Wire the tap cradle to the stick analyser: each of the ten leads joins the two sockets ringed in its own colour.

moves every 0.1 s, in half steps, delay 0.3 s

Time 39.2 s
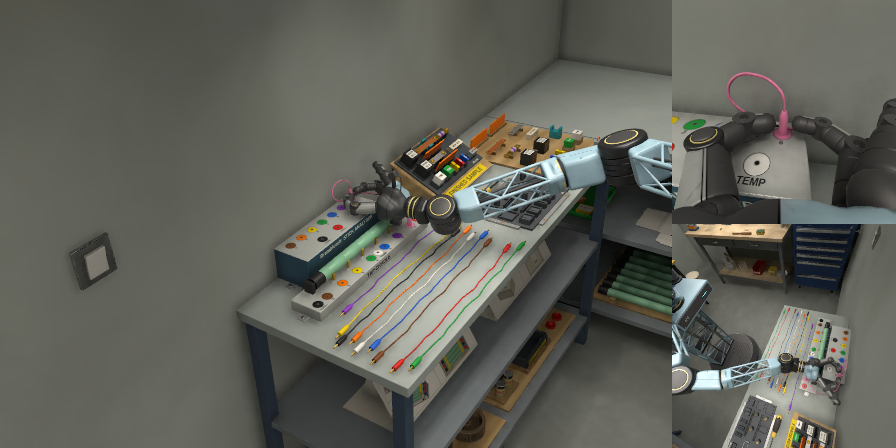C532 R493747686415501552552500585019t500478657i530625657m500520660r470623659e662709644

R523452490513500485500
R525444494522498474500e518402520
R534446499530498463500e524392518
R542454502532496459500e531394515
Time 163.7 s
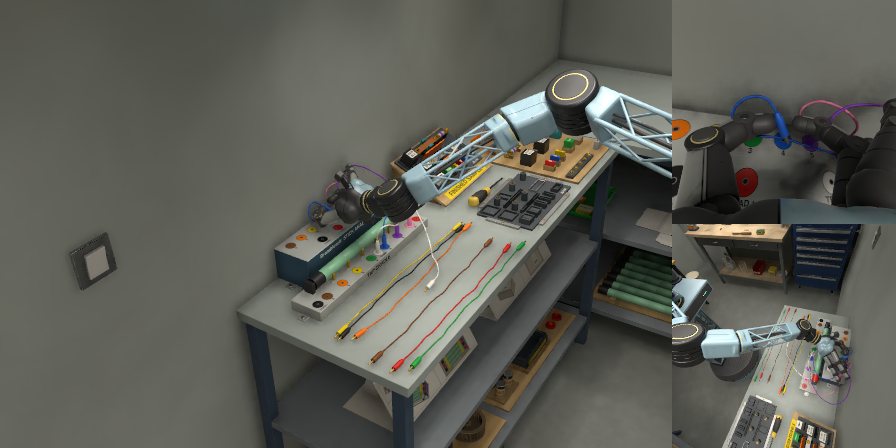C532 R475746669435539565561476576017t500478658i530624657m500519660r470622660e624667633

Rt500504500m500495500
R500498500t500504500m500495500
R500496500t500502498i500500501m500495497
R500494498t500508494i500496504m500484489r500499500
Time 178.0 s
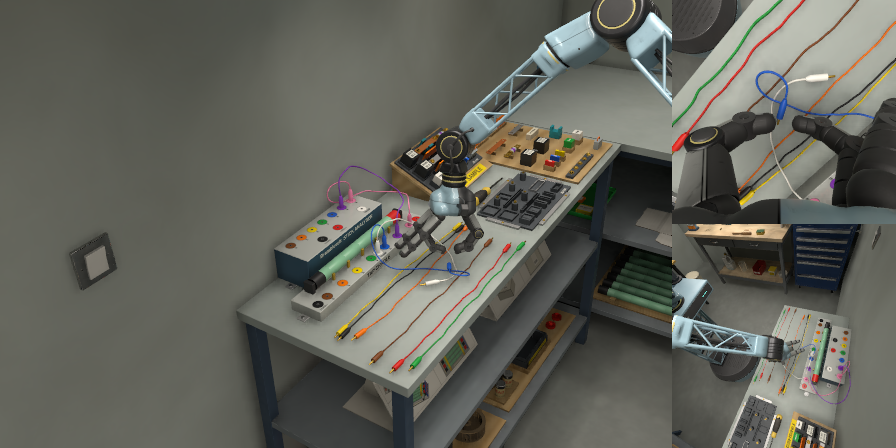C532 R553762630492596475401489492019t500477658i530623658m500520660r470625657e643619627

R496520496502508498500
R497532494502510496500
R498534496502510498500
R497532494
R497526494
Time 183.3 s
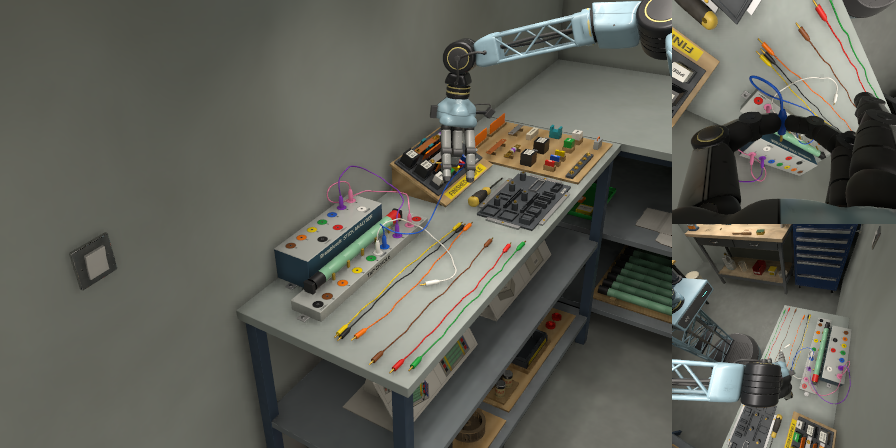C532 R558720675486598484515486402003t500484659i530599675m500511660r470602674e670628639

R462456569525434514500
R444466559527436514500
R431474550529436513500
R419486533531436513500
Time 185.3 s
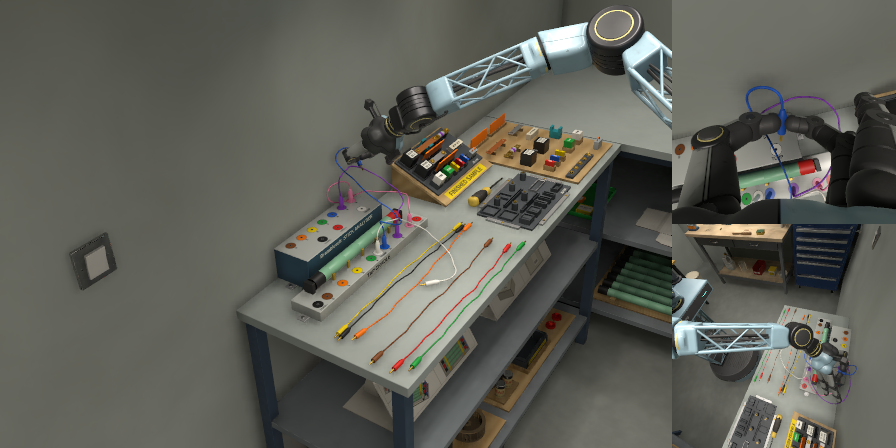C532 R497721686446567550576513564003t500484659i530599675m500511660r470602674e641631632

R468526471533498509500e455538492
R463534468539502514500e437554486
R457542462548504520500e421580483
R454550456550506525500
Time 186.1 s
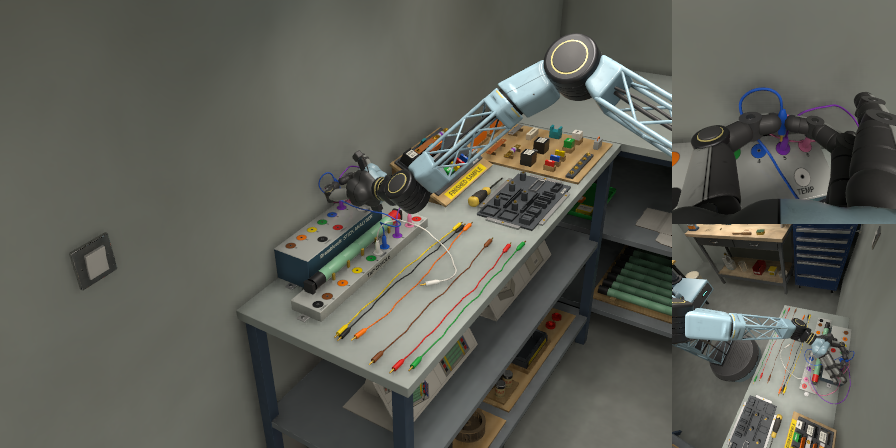C532 R483734674438524575575489565003t500484659i530599675m500511660r470602674e617646625

hold
R498504498
hold
hold
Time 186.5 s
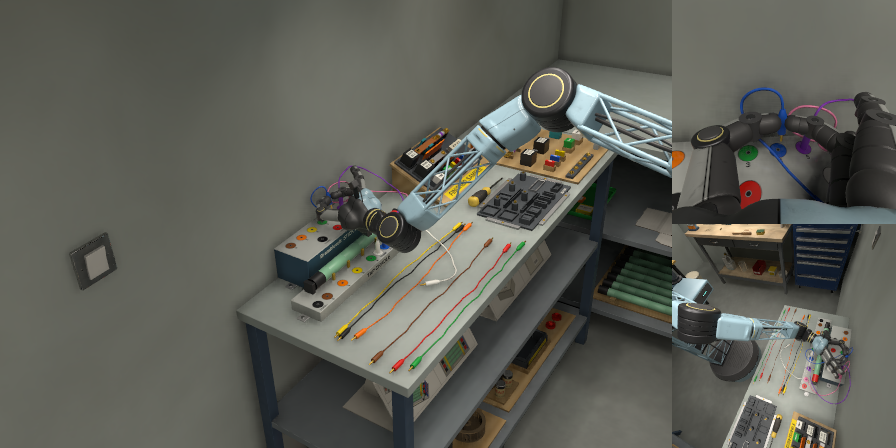C532 R478740669439506579578487561003t500484659i530599675m500511660r470602674e608660621

hold
R502506500
R502512500
R502516500
R500514500
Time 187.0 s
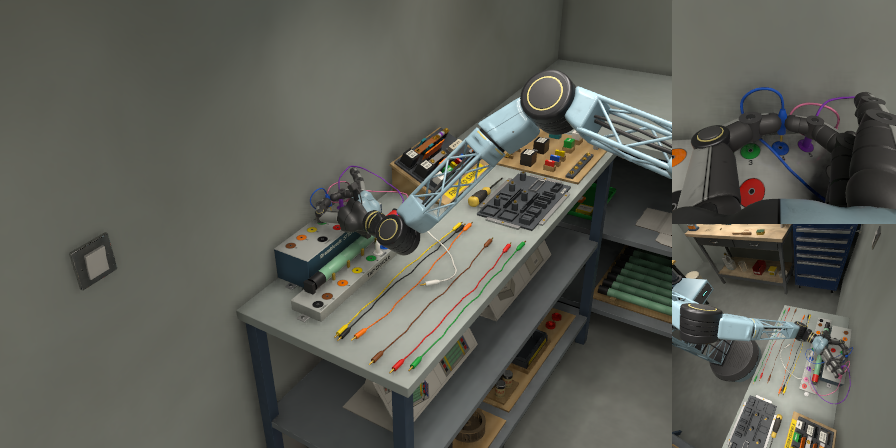C532 R478741668439506579578487561003t500484659i530599675m500511660r470602674e608661621

R500512500
R500510500
R502508498
R502506498
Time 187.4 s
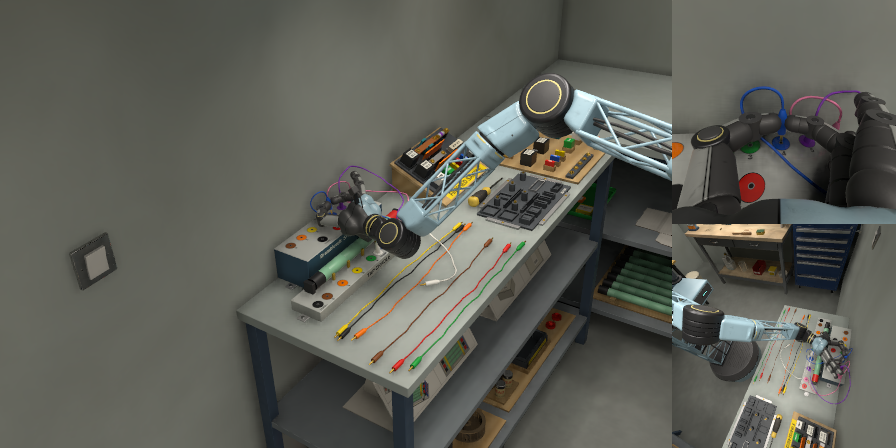C532 R478744669439506579578487561003t500484659i530599675m500511660r470602674e607663621

hold
R500504498
hold
hold
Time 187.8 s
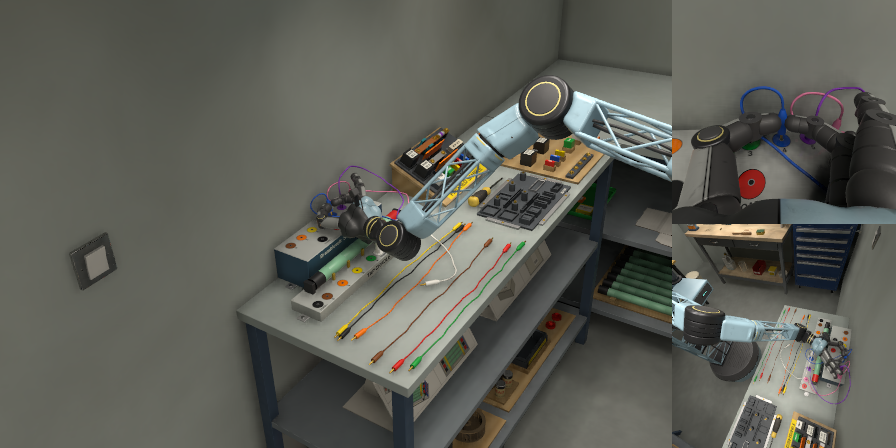C532 R478745668439506579578487561003t500484659i530599675m500511661r470602674e607664621

R502508498
R502514496
R502520496
R502522496
R502524496
R502526496
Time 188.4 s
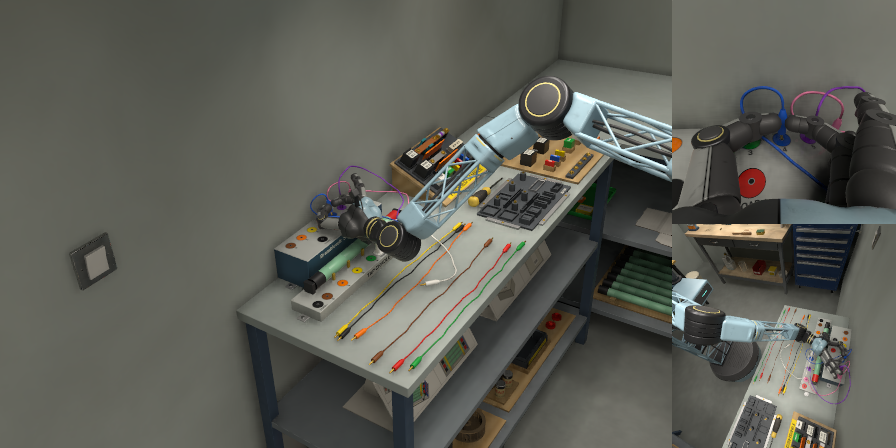C532 R478745668439506579578487561003t500485659i530599675m500511661r470602674e607664621

hold
hold
hold
hold
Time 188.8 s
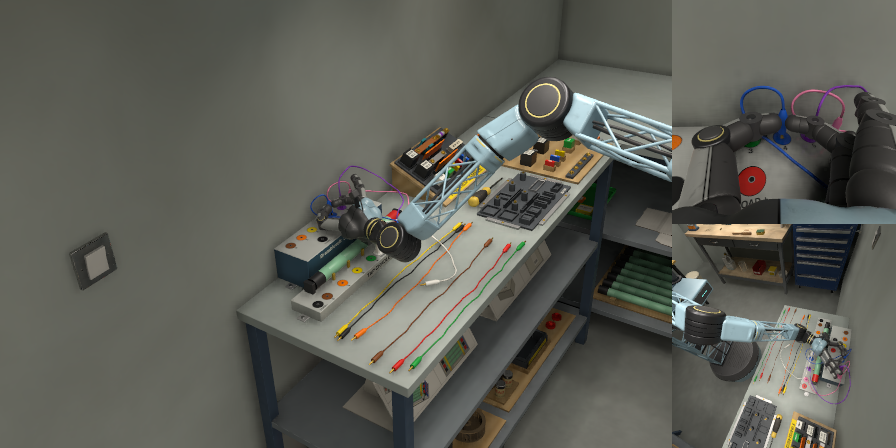C532 R478746668439506579578486561003t500485659i530599675m500511661r470602674e606665621

hold
Rm500469477
hold
R504520498
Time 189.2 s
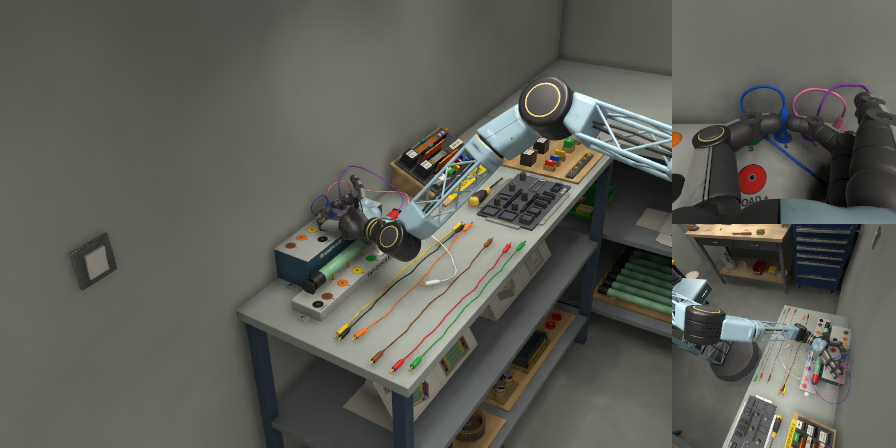C532 R478747668439507579577485562003t500485658i530599675m500512661r470602674e606664621

R504522498
R504524498
hold
hold
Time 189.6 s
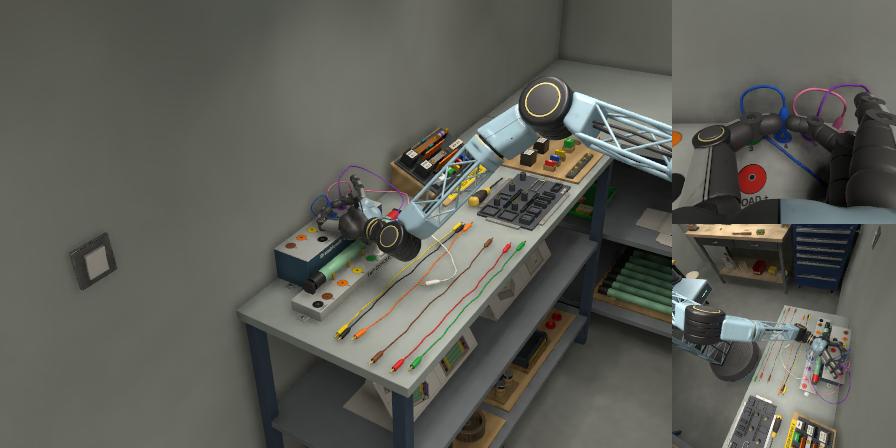C532 R478747668439507579577485562002t500485658i530599675m500511662r470602674e606664621

hold
hold
R504520496
R504512496
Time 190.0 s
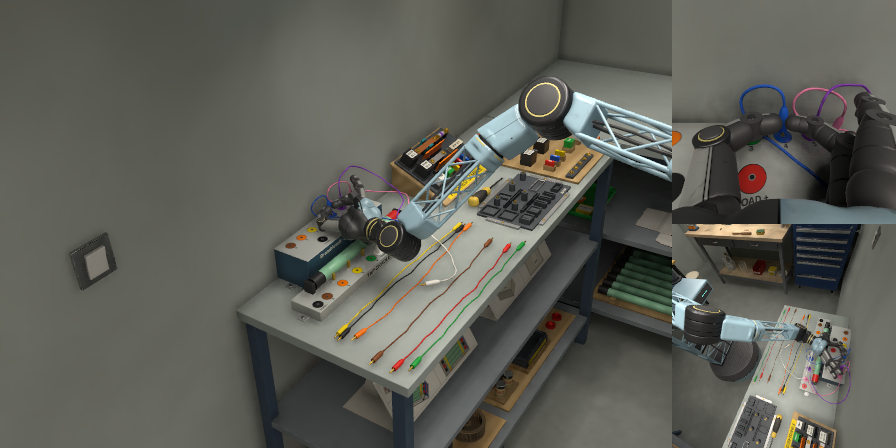C532 R478747668439508579577485562002t500485658i530599675m500511662r470602674e606664621

R504504498
R504502498
hold
hold
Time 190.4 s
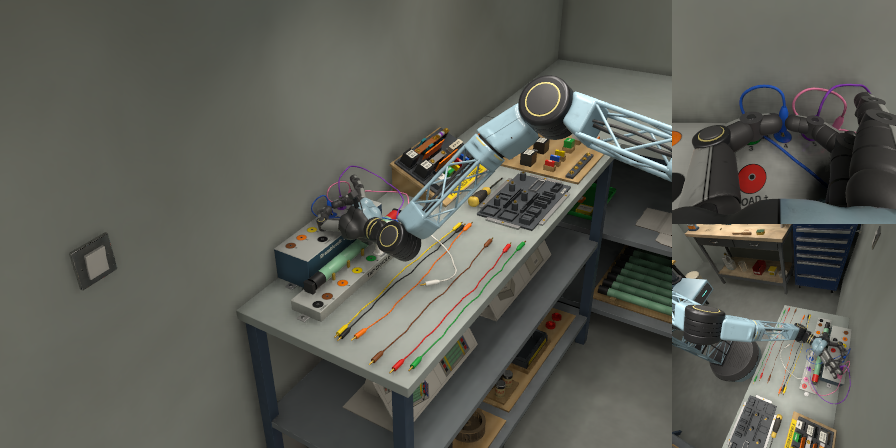C532 R478747668439508579577485562002t500485658i530599675m500511662r470602674e606664621

hold
Rt500520487i500509494r500506497
Ri500515490r500513492
Ri500517489r500514490
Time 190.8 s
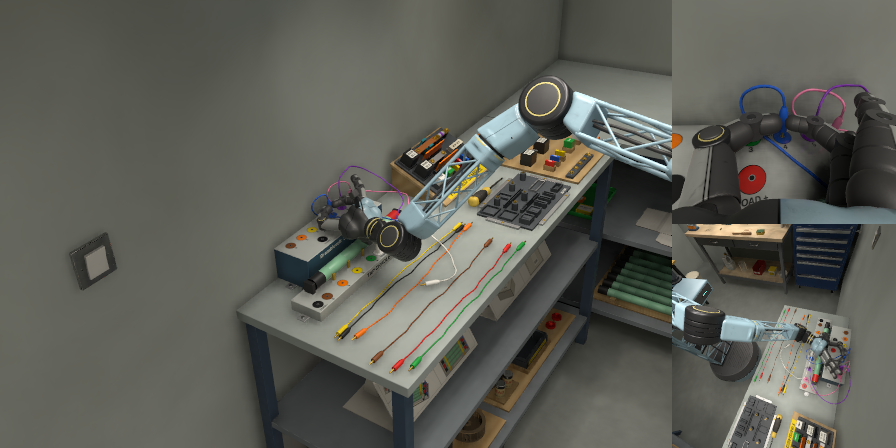C532 R478746668439507579578486561002t500485658i530599675m500511662r470602674e607664621

Ri500516488r500516488
Ri500513489r500506495
Rr500501500
hold
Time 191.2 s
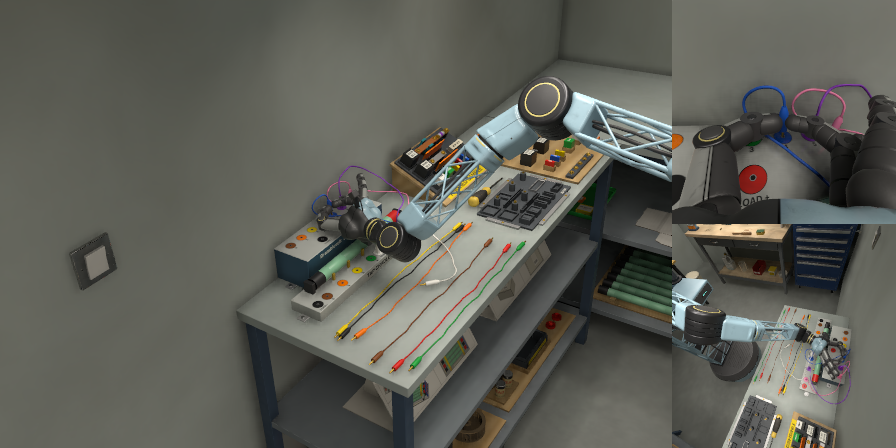C532 R478746668439506579578487561002t500486659i530616665m500512662r470614666e606664621

Rr500496503
hold
hold
R502512500
R502520500
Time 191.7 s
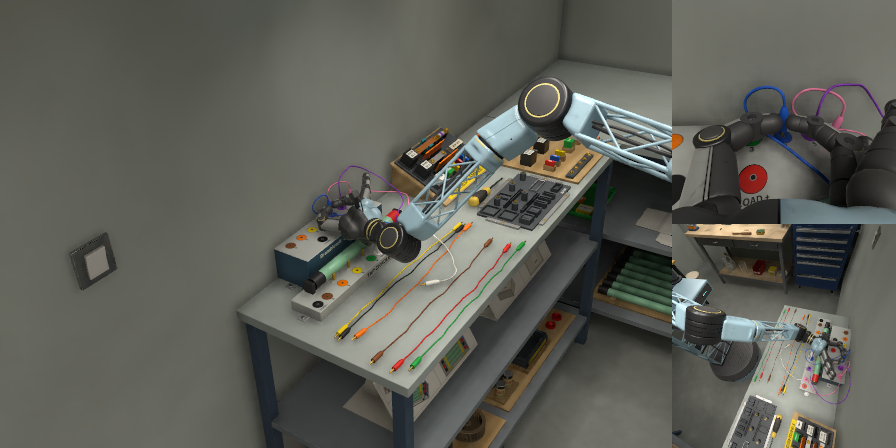C532 R478746668439506579578487561002t500486659i530626656m500512662r470616664e606665621

R502524500r500497503
R502528500r500494505
R502532500
R500532500r500494505
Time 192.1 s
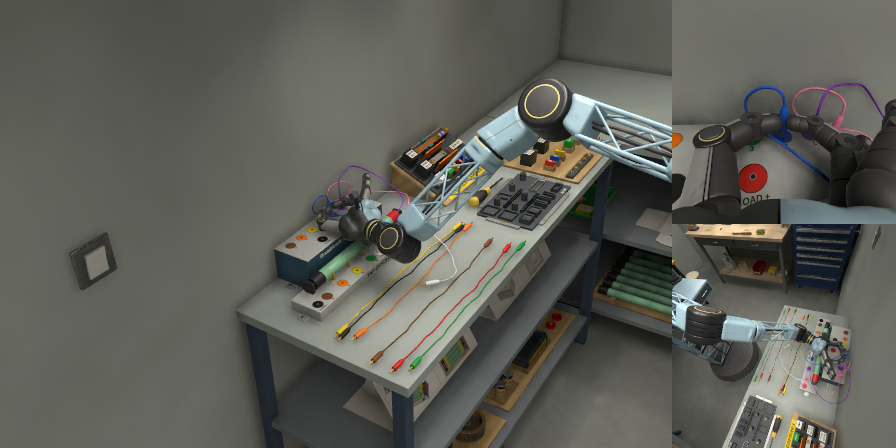C532 R478747668439506579578486561002t500486659i530626655m500512662r470615665e606665621

Rr500492505
R500530500
hold
hold
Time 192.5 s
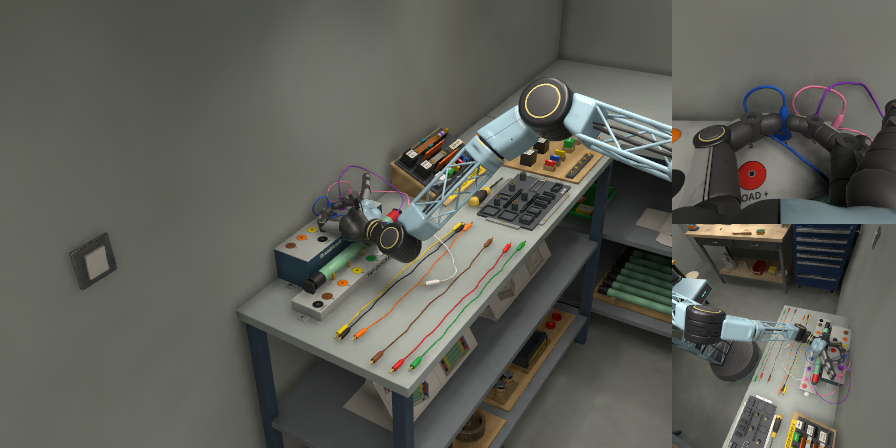C532 R479747668439507579578484561002t500485659i530626655m500511662r470614666e606665620

hold
R502516500t500500498i500499501m500501497r500509493
R502506500t500496498m500505497r500511492
R502504500t500491498m500509496r500512491
R502502500t500490499m500509498r500513489
Rt500494500m500505500r500514487
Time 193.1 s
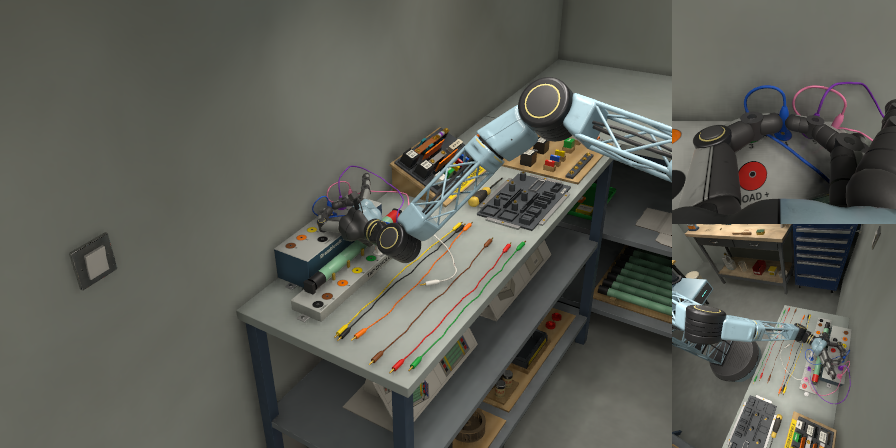C532 R478747668439508579578485561003t500486659i530626656m500512662r470610668e606664620

R500502500500502504500t500497501m500501502r500512489
R500498502498504500500r500508492
R500494504494506497500r500504495
R499490506492506495500m500499500r500499501
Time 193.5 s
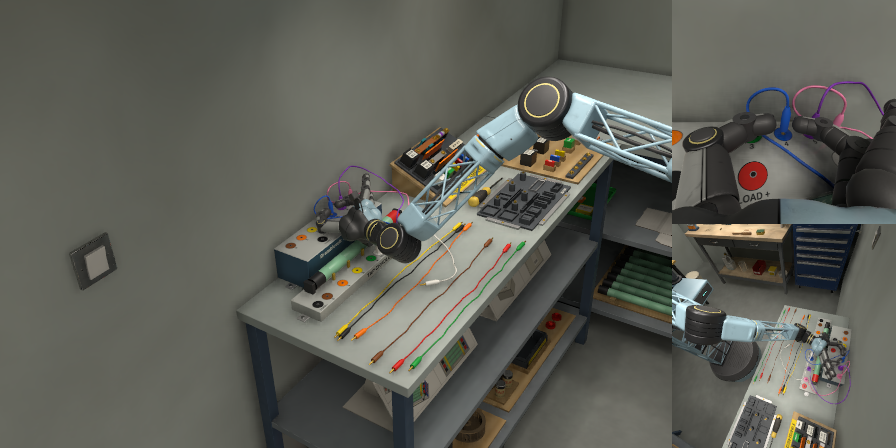C532 R478747668439507579578486561020t500478657i530625656m500521659r470626655e606665621

R499490506491508493500t500501500r500496504
R499490506491508491500r500496504
R499488506491508491500r500497503
R499488508491508491500t500501500
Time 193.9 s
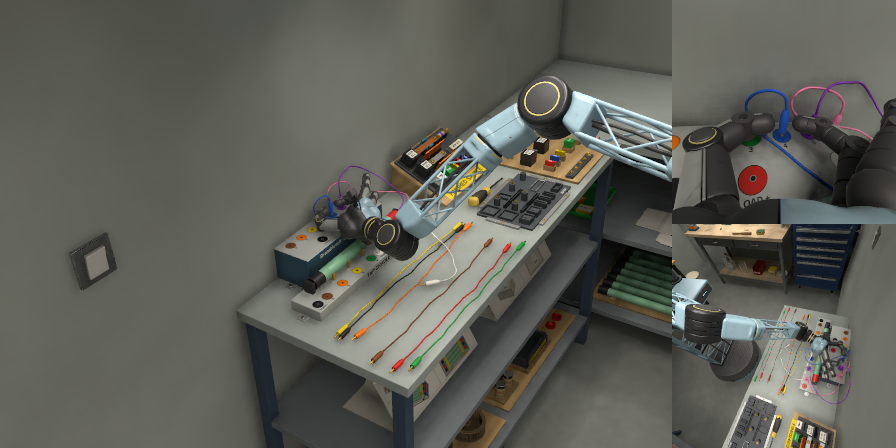C532 R478746668442511581580486559020t500476658i530625656m500520660r470631650e606663620

R499490506491506493500r500501499
R500494502494504495500r500501499
hold
R500500500r500501499
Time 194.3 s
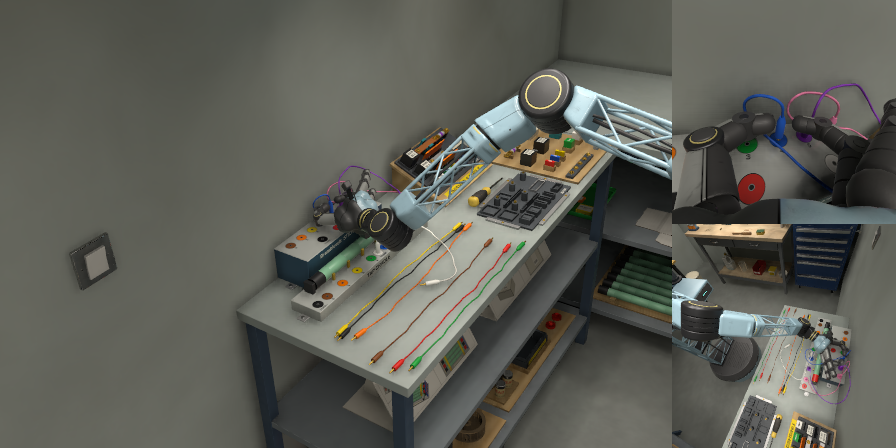C532 R478744670447519583582485555019t500477658i530625656m500520660r470625657e606659619

hold
hold
hold
Rt500503500m500496500r500501499
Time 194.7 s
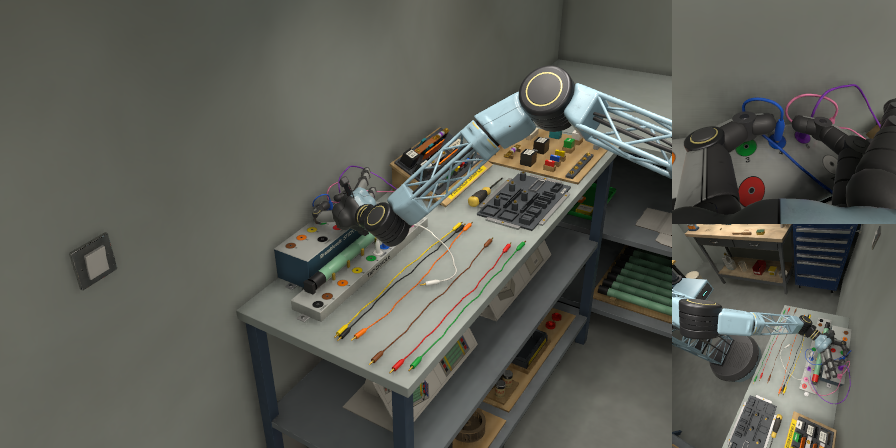C532 R478744670449522583583485554019t500478658i530625656m500520660r470624658e606658619

R498500498t500505500m500495500
Rm500495500
Rt500504500m500495500
R500500502496500498500t500503500m500495500
R500502504492500495500t500504500m500495500
